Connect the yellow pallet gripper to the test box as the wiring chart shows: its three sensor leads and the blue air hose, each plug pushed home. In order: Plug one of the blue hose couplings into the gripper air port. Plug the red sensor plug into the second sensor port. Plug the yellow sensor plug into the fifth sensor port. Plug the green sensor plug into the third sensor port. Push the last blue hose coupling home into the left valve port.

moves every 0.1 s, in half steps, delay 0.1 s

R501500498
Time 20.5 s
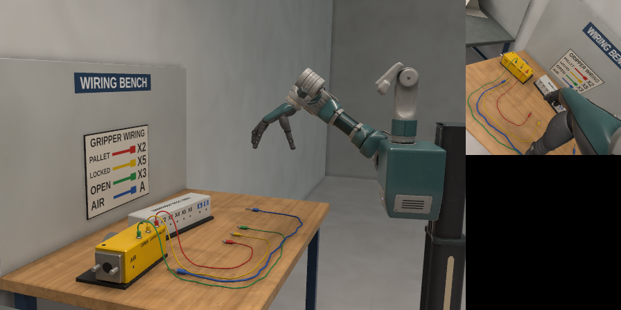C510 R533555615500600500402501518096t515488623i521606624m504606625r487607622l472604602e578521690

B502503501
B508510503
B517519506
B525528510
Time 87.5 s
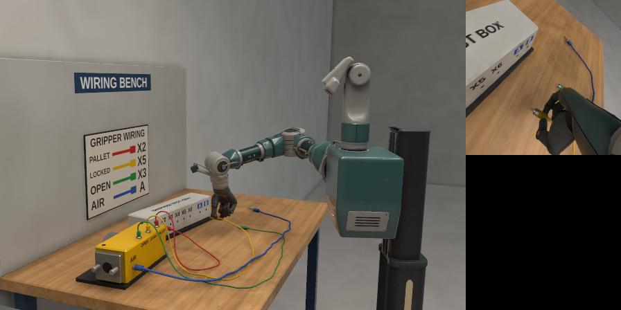C510 R485631658479591464548542577000t517537605i519558607m507545563r490543556l478541551e558560685

R437520514483510510500
R442528522491506505500
R453526523
R462516521
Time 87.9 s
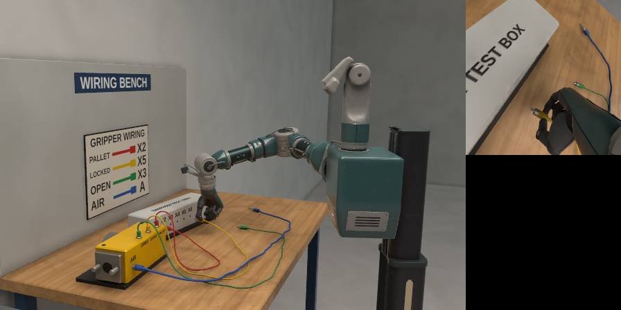C510 R471637663473587458550550571000t517537605i519558607m507545563r490543556l478541551e550560682

R470504518
R479498511
hold
hold
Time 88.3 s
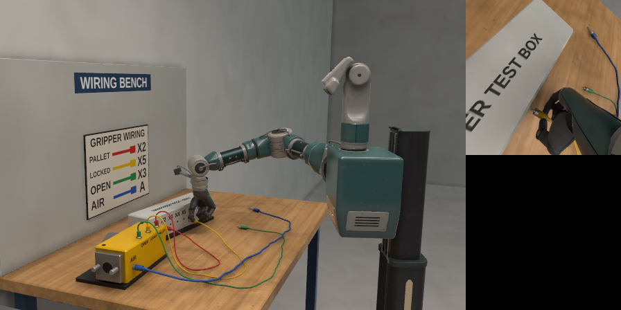C510 R467637666473587458550550571000t517537605i519558607m507545563r490543556l478541551e547560681

hold
R498498500500502500500
R494496501
R490496503500502498500
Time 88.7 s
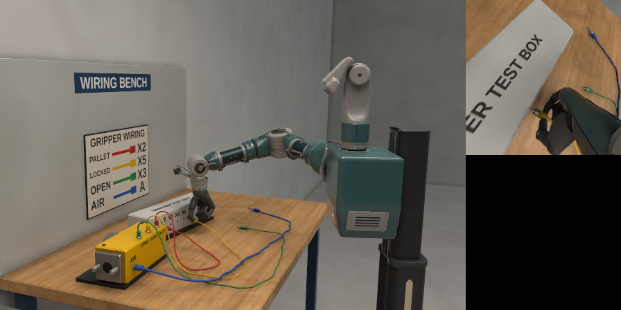C510 R466637666473587458550550570000t517537605i519558607m507545563r490543556l478541551e546560680

R489498506
R489498506
R490498503
R490498503
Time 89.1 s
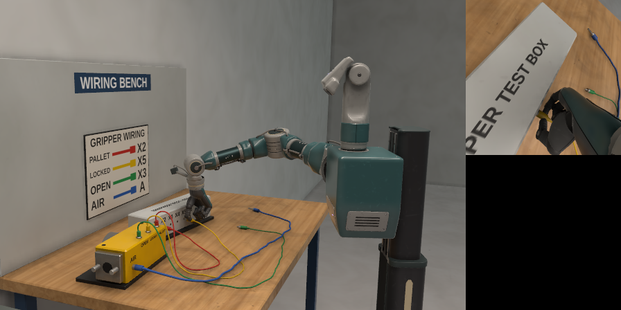C510 R464637667473587458552549570000t517537605i519558607m507545563r490543556l478541551e543561679

R488496504
R486496504500500502500
R484496504
R485496506t506522486l500501500
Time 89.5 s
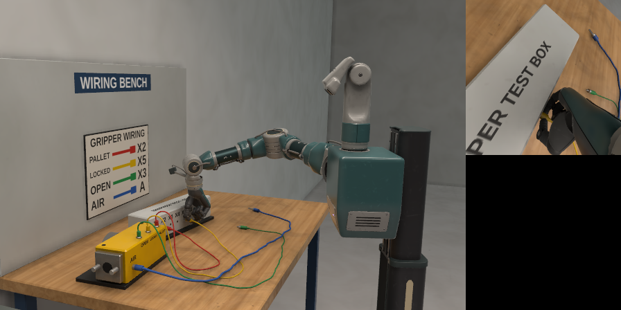C510 R462637668473587458552549570000t516537605i518558607m507545563r490543556l478541551e542561678

R483494506
hold
R488496504t504522484
hold
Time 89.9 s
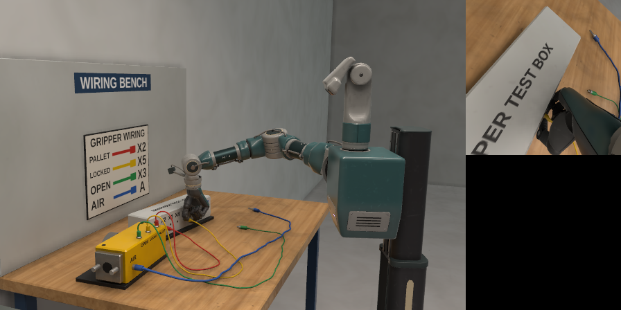C510 R462637669473587458552549570000t516537605i518558607m507545563r490543556l478542551e541561678

hold
hold
hold
R494496499
R498496498t505516490i504481488
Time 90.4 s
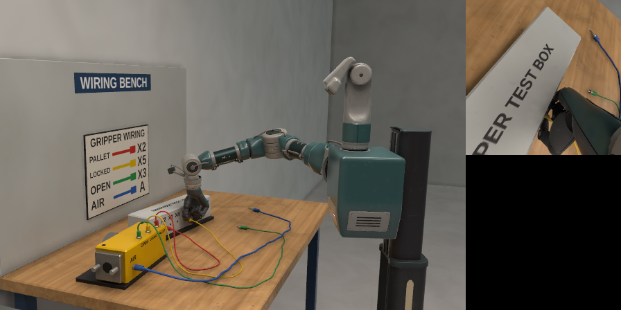C510 R461637669473587459552550570000t515538604i518559607m507545563r490543556l478542551e541561678

R502498498500500500500t501506497i501492497
R505498495t499500500i500500501
R505498495t500499500i500501500
R505498495t500499500i500501499
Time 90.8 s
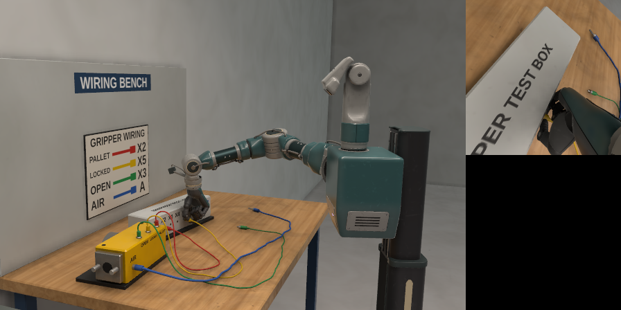C510 R462637669473587459552550570002t515536605i518560609m507545563r490543556l478542551e542561678

R505498495t500498501i500501499
R505498495t499495501i499504499m500500502r500499501l500499501
Rt501493502i499505500m500499506r500499502l500500503
Rt502495501m500498507r500498506l500499504
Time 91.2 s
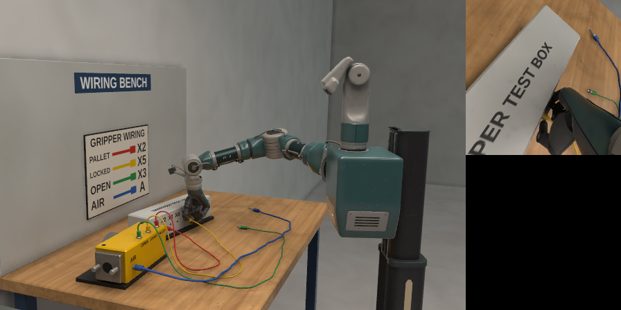C510 R462637668473587458552550570008t515531606i518564607m507544565r490543557l477541552e542561678

Rt502498500i500501500m500499507r500499504l501498506
Rm500500505r500498506
R504496499t501497500i500502500m500501504r500499505l501499502
R510484503t500497500l501500502
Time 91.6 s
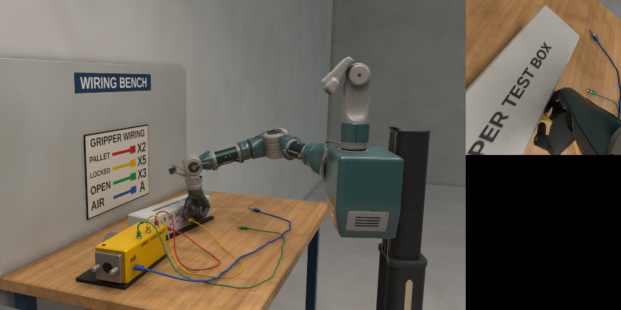C510 R463636669473587458552549570012t517527606i517566608m507543573r490540564l478540557e542561679

R519472506
R527464508502500500500t500499500r500500501
R534464512504498499500l500500501
R548472512510494497500e536488515
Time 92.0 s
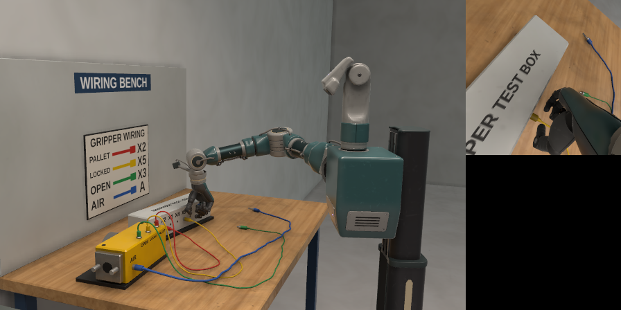C510 R468630671473587460552549571015t517526606i517568608m507544574r490540566l479540559e548559681

R564486512515492492500
R578496512521490489500
R591504514524486487500
R597506513526486486500
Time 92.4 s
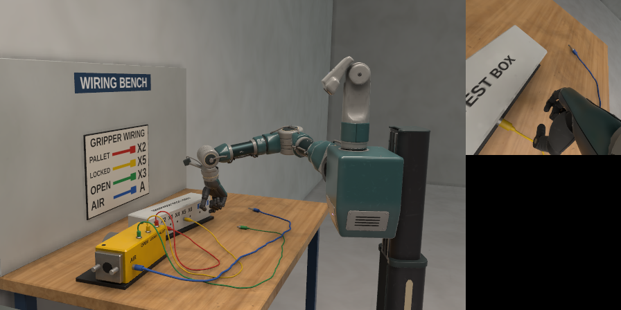C510 R487629675484595473548531582015t517526606i517568608m507544574r490540566l478540559e560559686

R599506513528486486500
R597506513528486486500
R595508514526486486500
R586510513524486487500
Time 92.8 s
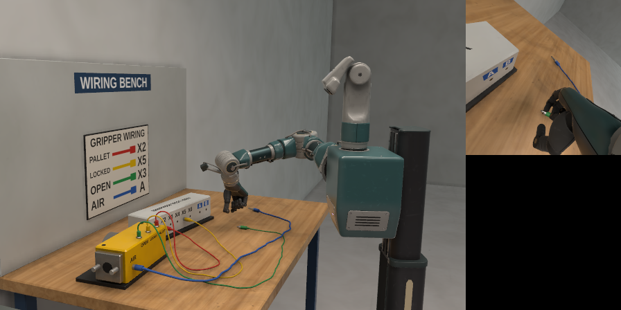C510 R506630678494599490541512590015t517526606i517568608m507544574r490540566l478540559e574564689

R572514509521490489500
R545528504513494492500
R522542501
R508542499502498500500
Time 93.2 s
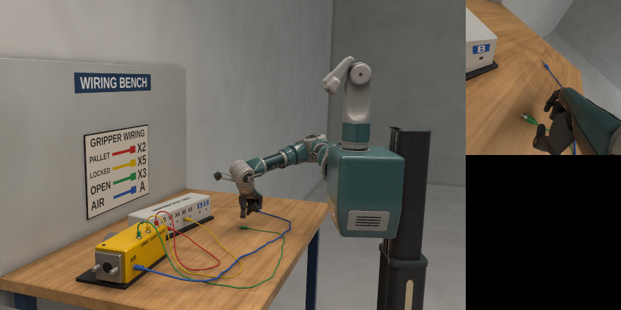C510 R516636680500600500536501593015t517526606i517568608m507544574r490540566l478540559e579567689

R504534499502500500500
R502518498
R500506498
hold
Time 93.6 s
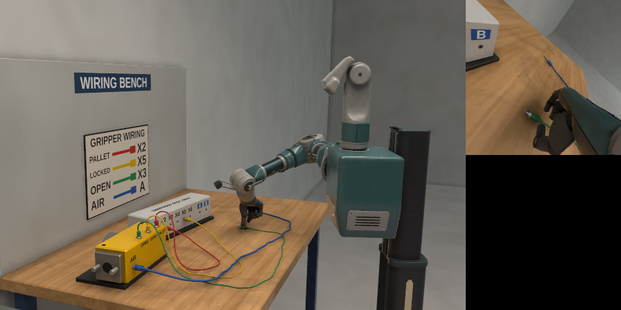C510 R517641680500600500536500593015t517526606i517568608m507544574r490540566l478540559e578567689

hold
hold
R500502498500498500500
R500506498500496500500
R498510500500496500500
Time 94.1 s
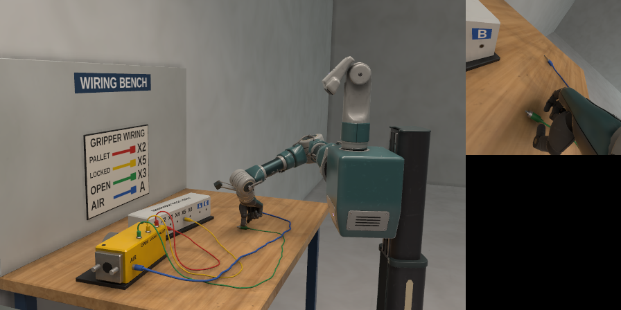C510 R516642681500600500535500594015t517526606i517568608m507544574r490540566l478540559e578567689

R498510500500494500500
R498508498t500502500
R500508498t501506498i501494498m500500499r500500499l501500499
R500510498t500502500i500498500m499500500r500500501l501499500
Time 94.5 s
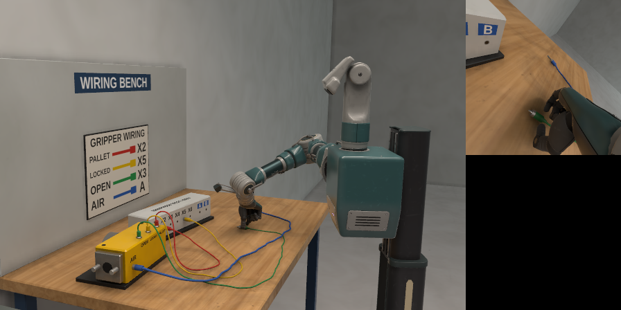C510 R516645681500600500532500595013t517528606i518567607m507544574r490540566l478540559e577567689

R502510498t501506498i501494498m500500499r500500499l501500499
R502510498t500497501i500501501l500499500
R502508498t500498501m500500501r501500500l500500501
R502508498r500500501l500500501
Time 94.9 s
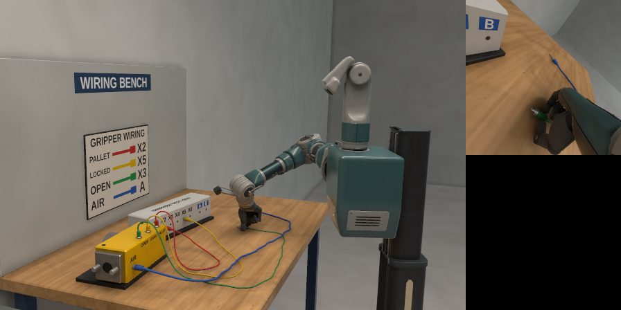C510 R516647681500600500532500595011t518528606i518565607m506544574r490540565l479539559e576567689

R502508498t500500501
R502498498i499501501
hold
hold
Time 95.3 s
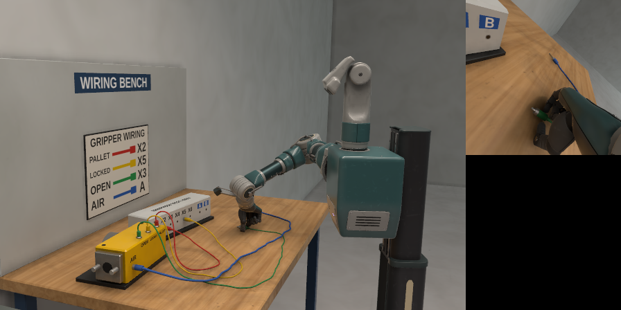C510 R516647681500600500532500595011t518529607i517565608m506544574r490540566l479539560e576567689

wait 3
Rt500501500i500500501
Rt500505500i501495501
Ri501495500
Ri501495500
Rt500502500i500495500
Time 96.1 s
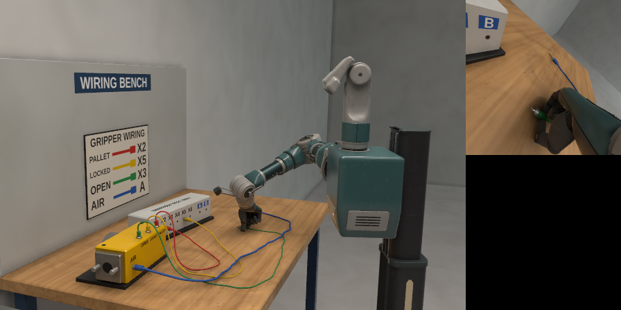C510 R516647681500600500532500595004t518533607i518561608m506544574r490540566l479539560e576567689

Ri500495500
Rt501503497i501494497m500500499r500500499l500500499
Rt502514491i503487491m500500497r500500497l500500498
Rt503523484i505480484l501500497
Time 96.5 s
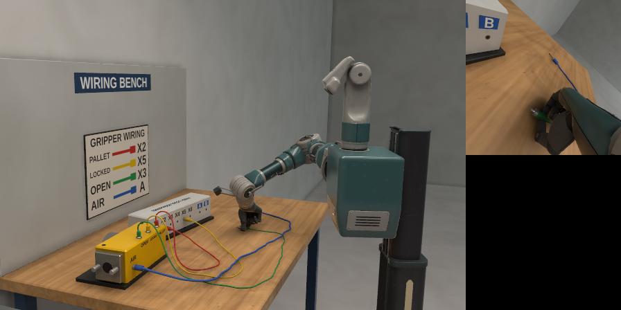C510 R516647681500600500532500595002t518534606i519558607m506544573r490540565l478539559e576567689

Rt503523485i505480485m500500497r500500497
Rt503524485i505478485m500500497r500500497l501501497
Rt503523487m500500497
Rm500500497r500500497l500500498
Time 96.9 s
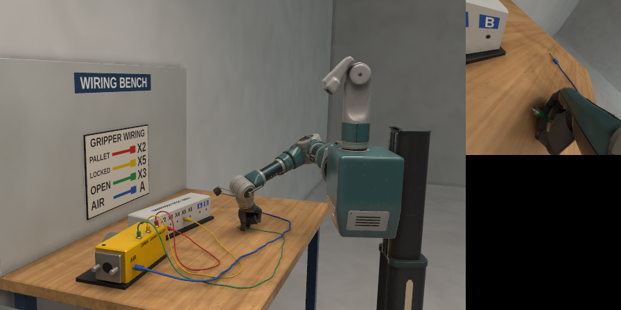C510 R516647681500600500532500595000t518536605i519558607m506544569r490540561l479540555e576567689

Rt503522486i505477484m500500497r500501497l500500498
R502486500
R502470500m500500497r500501497l500501498
R499454496
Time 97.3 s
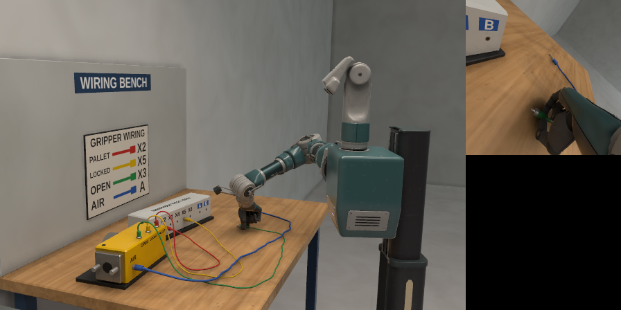C510 R516643681500600500533500595000t518536605i519557607m506544566r490541558l478540553e577567689

R497442492498500502500t503523485m500500497r500501498l500501498
R479448479492504503500
R458464459487506506500
R438478444481508509500i505477483m500501499r499501499l500501499
